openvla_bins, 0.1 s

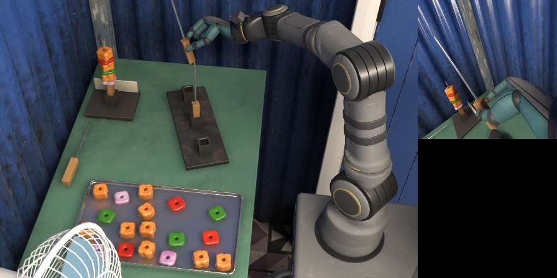R -48 -219 1355, -80 59 12, -40 -67 62, 5, tips 13 26 104, 14 49 106, 5 38 53. Base. Camera 1814, 0 -68 -74

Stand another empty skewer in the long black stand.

128 137 137 125 127 140 0 128 128 128 128 128 128 128 128 128 128 128 128
